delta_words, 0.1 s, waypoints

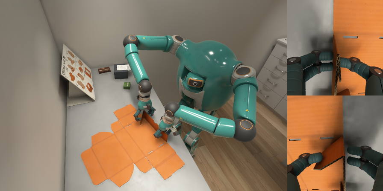R 15 800 663, -1 99 -13, 83 8 55, 45, tips 0 -32 130, 12 30 131, -12 30 130. L 117 807 543, -12 99 4, -82 -7 -56, 5, tips 0 12 127, 12 -10 128, -12 -10 128. Base. Camera 831, 1 68 74, 100 -2 0

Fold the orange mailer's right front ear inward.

R right 9 up 2 near 10 tipaway 0 close 6t500498500i500491500m500491500 L right 2 down 12 away 1 cw 1 tipright 1 close 5t500489495i500510496m500508497 B501500500
